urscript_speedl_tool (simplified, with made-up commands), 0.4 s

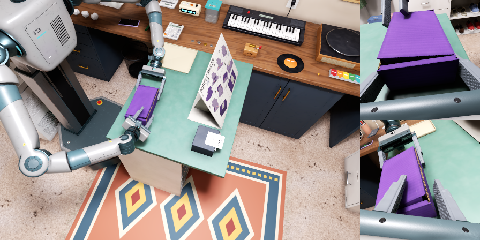R -163 1029 639, 24 42 88, 77 46 -43, 57. L -177 1079 789, -25 40 -88, -96 0 27, 124. Base. Camera 1101, 1 86 50, 100 -1 0

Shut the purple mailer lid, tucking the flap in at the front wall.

right: speedl(in_tool([-0.002, 0.002, 0.001, 0.00, 0.00, 0.00]), a=5)
right: rq_move(143)
left: speedl(in_tool([0.000, 0.000, 0.000, 0.00, 0.00, 0.00]), a=5)
left: rq_move(8)
set_base([0.000, 0.000, 0.000])
